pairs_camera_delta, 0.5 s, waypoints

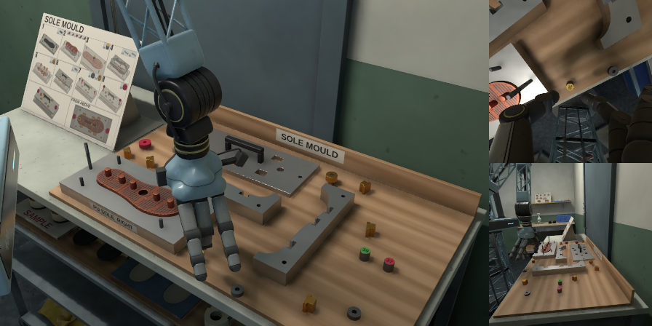R -89 126 968, 0 84 54, 35 51 -79, 40, tips 0 -33 176, 30 124 158, 0 31 178, -30 125 157. Base. Camera 729, 0 -84 -55

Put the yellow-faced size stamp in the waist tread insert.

position x=+0 y=+11 z=+7 grip=+1 thumb thumb_x=+0 thumb_y=+0 thumb_z=+0 index index_x=+0 index_y=+0 index_z=+0 middle middle_x=+0 middle_y=+0 middle_z=+0 ring ring_x=+0 ring_y=+0 ring_z=+0 | base forward=+0 left=+0 turn_left=+0.0
